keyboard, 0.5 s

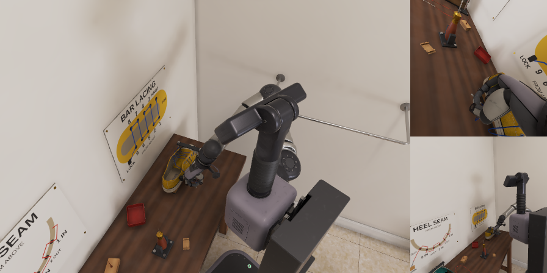R -38 1000 667, 17 98 -7, -98 16 -12, 0, tips 15 33 90, 16 42 91, 5 37 52, -8 37 47. Base. Camera 1098, 0 73 69, 100 0 0

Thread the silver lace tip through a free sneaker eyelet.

> d7 f59 s9 i1 q16 j8
